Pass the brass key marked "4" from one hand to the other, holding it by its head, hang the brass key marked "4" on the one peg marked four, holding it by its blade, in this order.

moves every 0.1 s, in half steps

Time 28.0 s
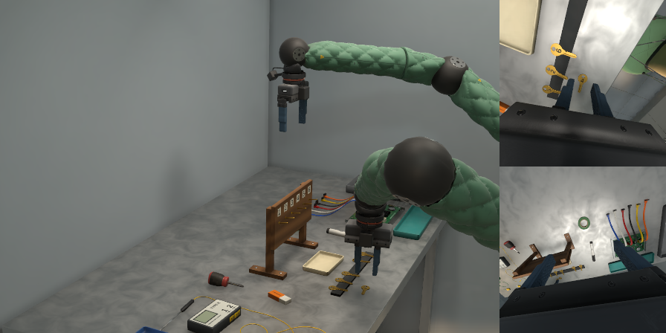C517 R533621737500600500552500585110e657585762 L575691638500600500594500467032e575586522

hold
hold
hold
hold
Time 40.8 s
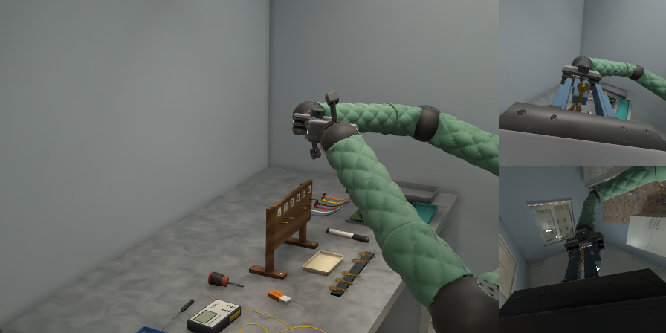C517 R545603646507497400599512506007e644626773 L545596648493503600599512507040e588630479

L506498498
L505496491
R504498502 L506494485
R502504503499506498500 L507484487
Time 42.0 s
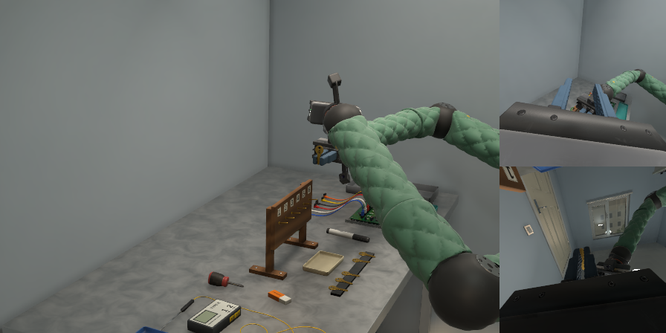C517 R543622652450499414586503450007e661627789 L547587652493503600599512507040e587622482

R501560527501558492500 L504498499
R502558529501558492500
R504560528503558490500
R505558529503560490500e479494483
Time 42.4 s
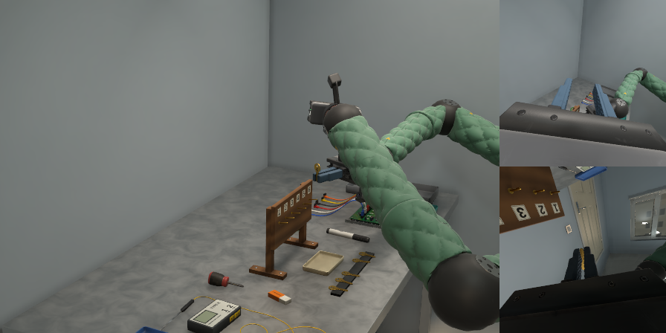C517 R543635658419504442558499419007e664625790 L547587652493503600599512507040e587622482

R505560529501560492500e466500476 L503496500
R506562531501560492500e454504467
R508560530501558492500e447502460
R510560530501558492500
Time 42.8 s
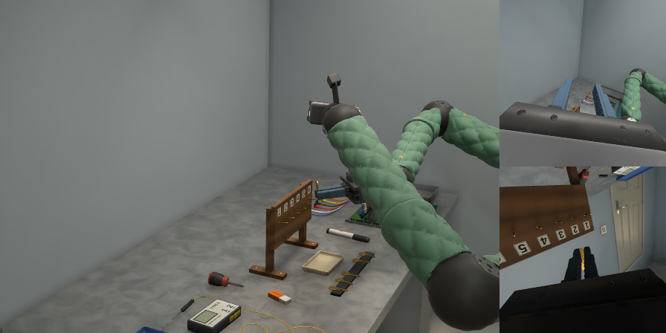C517 R545650665402510486514497401007e657625785 L547587652493503600599512507040e587622482

R512560531501560492500
R512560531501560492500
R512556529501558492500
R508552530501552492500
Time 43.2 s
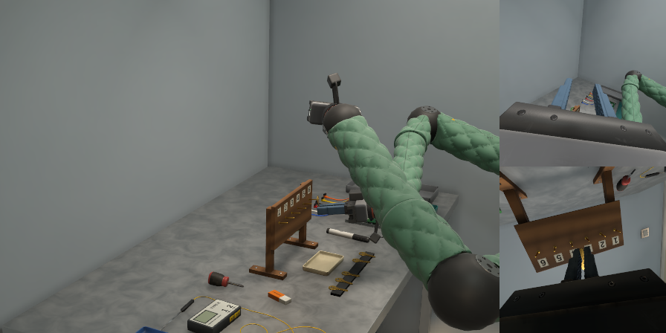C517 R547663672405516527473498404007e644627774 L547587652493503600599512507040e587622483

R502544526501542494500
R494532522500530497500
R489520516500520497500
R489508511
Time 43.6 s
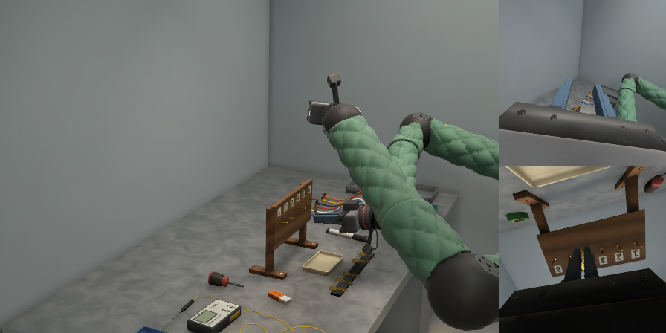C517 R545669676412519544455500411007e637631767 L547587652493503600599512507040e587622483

R490502507
hold
hold
hold
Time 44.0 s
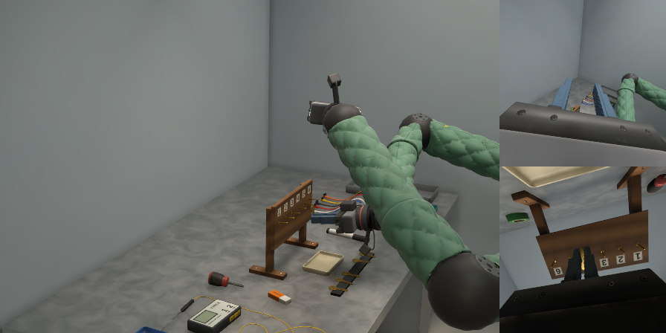C517 R544670677412519545455500411007e636631767 L547587652493503600599512507040e587622482

hold
hold
hold
hold
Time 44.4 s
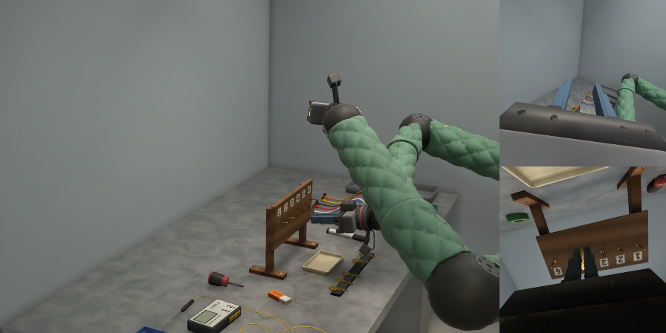C517 R544670677412519545455500411007e636631767 L547587652493503600599512507040e587622483

hold
hold
hold
hold
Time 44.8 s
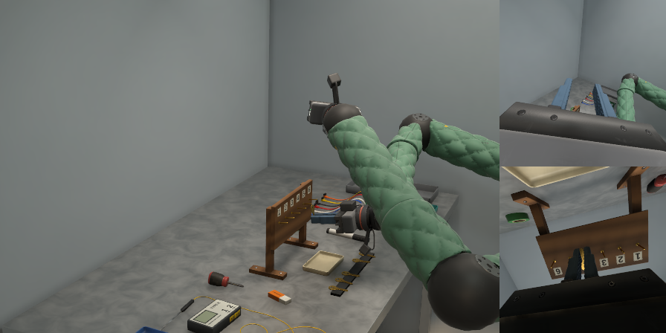C517 R544670677412519545455500411007e636631767 L547587652493503600599512507040e587622483

hold
hold
hold
hold
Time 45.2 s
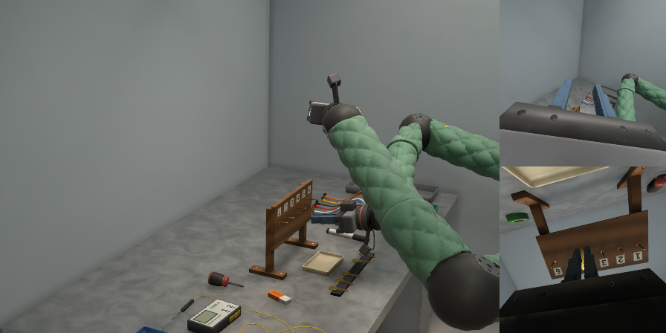C517 R544670677412519545455500411007e636631767 L547587652493503600599512507040e587622483

hold
hold
hold
hold
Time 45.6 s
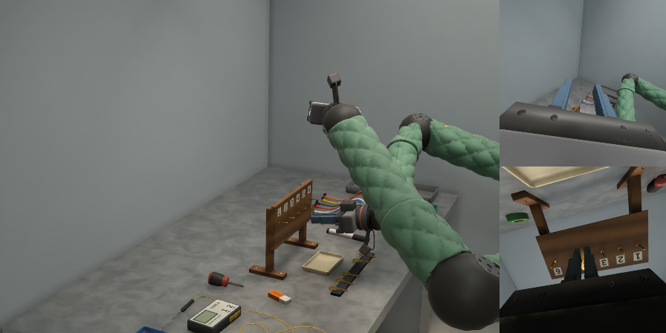C517 R544670677412519545455500411007e636631767 L547587652493503600599512507040e587622483

hold
R500500503
R495502504
R492504506e495504494
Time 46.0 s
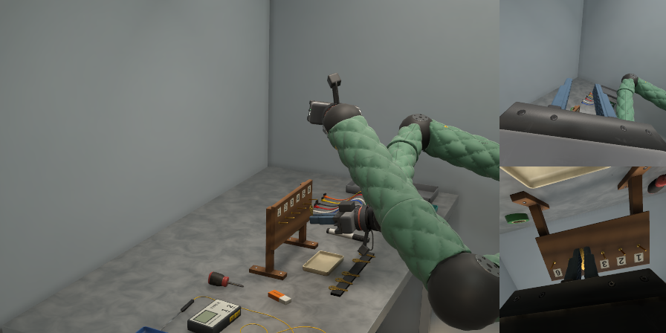C517 R543670677413519545454500411007e636631767 L547587652493503600599512507040e587622483

R489502506
R488502507
R488502507
R487500510
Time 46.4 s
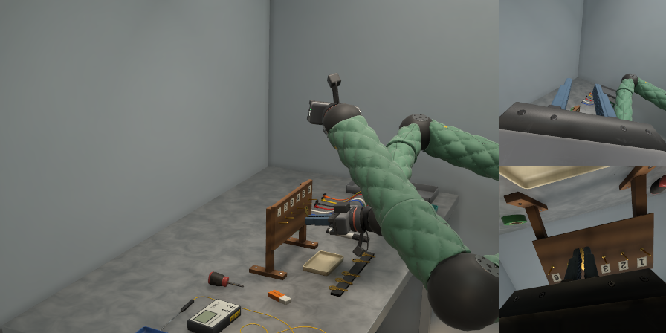C517 R540672679413519545455500411007e636631767 L547587652493503600599512507040e587622483

R487498510
R489500509
R490500507
R494500505
